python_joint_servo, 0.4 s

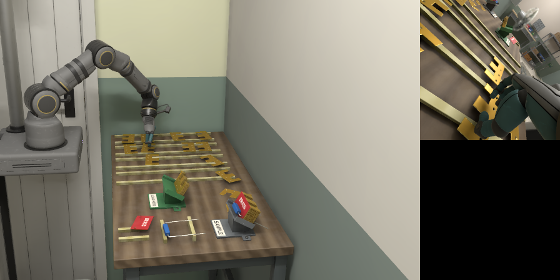R joints -24 50 13 85 145 -77 -29, 439 157 871, -3 2 -100, -15 -99 -2, 18, tips 14 18 91, 14 60 92, 5 37 62. Torso joints 591. Base. Camera 321 -1751 1626, 17 92 -36, 98 -17 3
arm.servo_j([-0.422, 0.881, 0.226, 1.484, 2.532, -1.347, -0.506])
arm.gripper.move(0.018)
arm.move_thumb(0.014, 0.018, 0.091)
arm.move_index(0.014, 0.060, 0.092)
arm.move_middle(0.005, 0.037, 0.062)
torso.move(0.591)
base.move(0.000, 0.000, 0.000)

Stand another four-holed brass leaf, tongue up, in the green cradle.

arm.servo_j([-0.421, 0.889, 0.225, 1.486, 2.529, -1.338, -0.502])
arm.move_thumb(0.013, 0.018, 0.091)
arm.move_index(0.014, 0.061, 0.092)
